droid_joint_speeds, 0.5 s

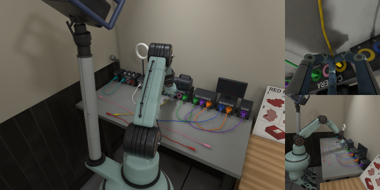R joints -16 39 89 -22 24 4, 611 151 34, 38 -1 -93, 81 49 33, 0, tips 0 -2 131, 9 7 131, -8 3 130. Torso joints 269. Base. Camera -437 -279 786, 70 46 -54, 52 -85 -4

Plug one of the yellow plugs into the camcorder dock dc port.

[-0.01, -0.04, 0.08, -0.05, -0.04, 0.06, 0.82, 0.000, 0.000, 0.000, 0.000, 0.000, 0.000, 0.000, 0.000, 0.000, 0.000, 0.000, 0.000, 0.000]
